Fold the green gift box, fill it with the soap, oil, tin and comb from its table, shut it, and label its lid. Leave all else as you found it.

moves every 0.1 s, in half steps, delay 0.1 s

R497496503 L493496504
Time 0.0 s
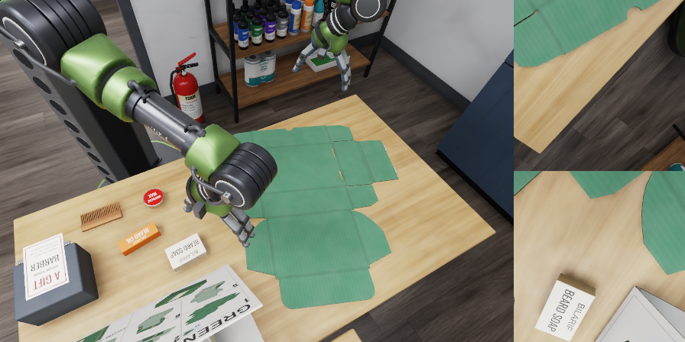C555 R481643319500600500589500455126t500425646i512574647m488574647e427557356 L546631426500600500411500545126t500575645i512426647m488426647e489544455

hold
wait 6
R494498503
hold
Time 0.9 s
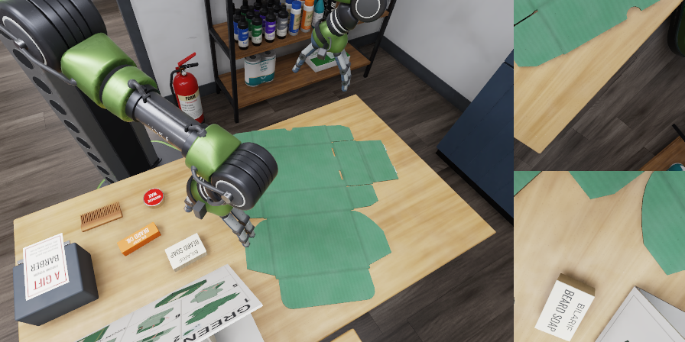C555 R481643319500600500589500455126t500425646i512574647m488574647e428557355 L546631426500600500411500545126t500575645i512426647m488426647e489543455

hold
hold
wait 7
B501502498
B502507494
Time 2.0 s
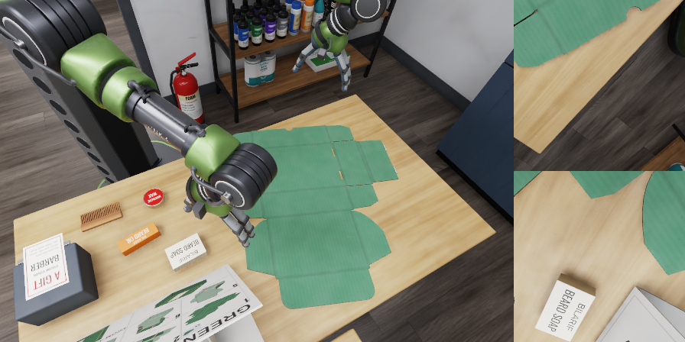C555 R481643319500600500589500455126t500425646i512574647m488574647e428557356 L546631426500600500411500545126t500575645i512426647m488426647e489543455

R497496503 B504514487
B506521480
B508528474
B510534469
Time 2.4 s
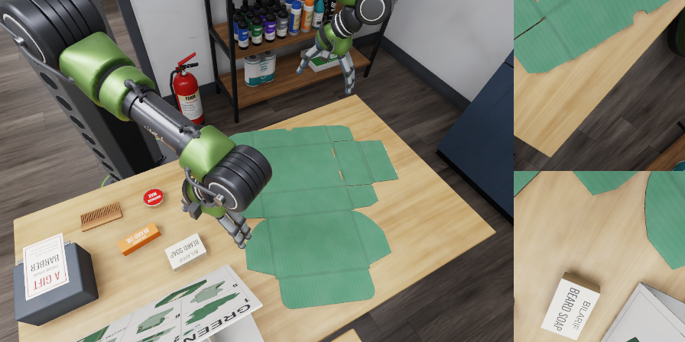C555 R479643319500600500587500451126t500425646i512574647m488574647e428557358 L549631422500600500413500549126t500575645i512426647m488426647e493543455

B512540463
B514545458
B515550453
B517554449
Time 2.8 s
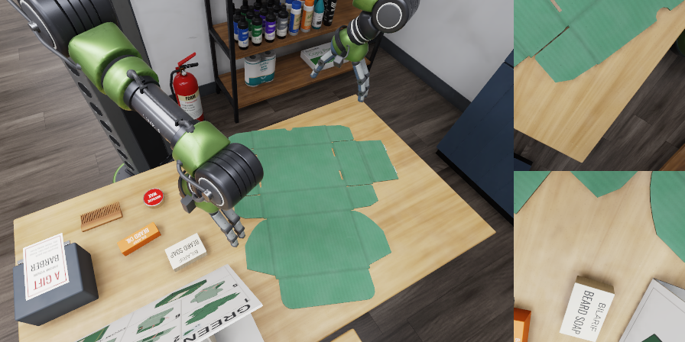C555 R477643322500600500580500441126t500425646i512574647m488574647e430557365 L558631416500600500420500559126t500575645i512426647m488426647e506543455

B519558445
B520561442
B521563440
B522565438
